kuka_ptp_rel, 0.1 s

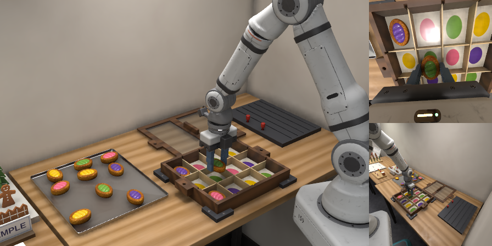R joints 54 27 126 0 27 14, 303 -338 66, 1 0 -100, -93 -37 0, 44. Torso joints 540. Base. Camera 763 860 869, -25 -85 -46, -96 28 1

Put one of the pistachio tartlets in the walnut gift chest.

PTP_REL {A1 0.01, A2 1.19, A3 0.07, A4 0.01, A5 -1.26, A6 -0.02}
GRIP(41.2)
